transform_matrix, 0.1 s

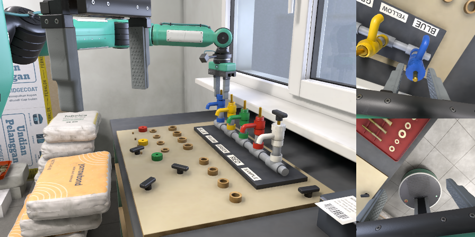R 557 -38 344, 0 0 -100, 0 -100 0, 110. L 437 789 163, 0 0 -100, -80 60 0, 43. Base. Camera 760 -305 403, -40 87 -28, 91 41 -2
right matrix: 1.000 0.000 -0.002 0.557 0.000 -1.000 -0.002 -0.038 -0.002 0.002 -1.000 0.344; gripper: 0.110
left matrix: -0.604 -0.797 0.001 0.437 -0.797 0.604 -0.005 0.789 0.003 -0.004 -1.000 0.163; gripper: 0.043
base: 0.000 0.000 0.000

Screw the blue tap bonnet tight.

right matrix: 1.000 0.000 -0.003 0.557 0.000 -1.000 -0.003 -0.038 -0.003 0.003 -1.000 0.344
left matrix: -0.141 -0.990 -0.004 0.437 -0.990 0.141 0.002 0.789 -0.001 0.004 -1.000 0.162
